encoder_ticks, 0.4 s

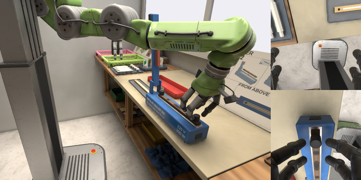R joints 37 31 48 13 144 132 -93, 521 -466 108, -5 29 -96, -99 -17 0, 34, tips 18 -25 147, 18 25 147, -18 25 147, -18 -25 147. L joints -2 -62 95 85 109 161 -159, 341 185 169, 0 0 -100, 0 -100 0, 126, tips 18 74 147, 18 -74 147, -18 -74 147, -18 74 147. Torso joints 727. Base. Camera 212 -887 381, 22 89 -39, 97 -22 3
2468,2401,2598,2195,3686,3545,991,34,18,-25,147,18,25,147,-18,25,147,-18,-25,147,2020,1339,3125,3016,3283,3880,239,126,18,74,147,18,-74,147,-18,-74,147,-18,74,147,727,0,0,2048

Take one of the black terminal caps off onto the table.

2467,2391,2593,2204,3693,3535,998,34,18,-25,147,18,25,147,-18,25,147,-18,-25,147,2020,1339,3125,3016,3283,3880,239,126,18,74,147,18,-74,147,-18,-74,147,-18,74,147,727,0,0,2048
